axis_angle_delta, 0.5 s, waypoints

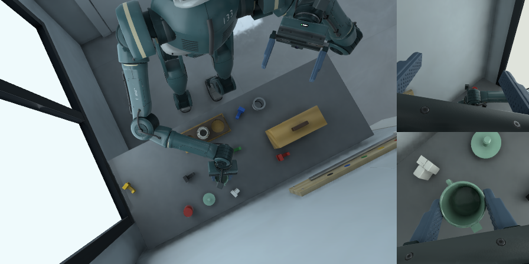R 591 -98 82, 41 -12 -90, -27 -96 0, 57. L 359 123 577, 76 -64 -7, -64 -74 -20, 110. Base. Camera 504 -159 1213, -11 3 -99, 33 94 -1

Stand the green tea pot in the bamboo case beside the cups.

right position: -6.7 2.2 5.4; rotation: 0.00 0.01 1.00 32.4; gripper: 4.7
left position: 0.0 0.0 0.0
base: 0.0 0.0 0.0
